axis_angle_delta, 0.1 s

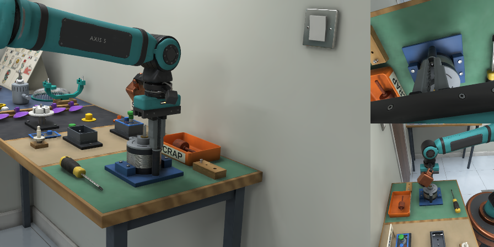R 647 -155 96, 0 -1 -100, -94 33 0, 8. Camera -278 -803 442, 83 51 -25, 53 -85 4

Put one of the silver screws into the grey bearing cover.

position: 0.0 0.0 0.0; gripper: 0.0
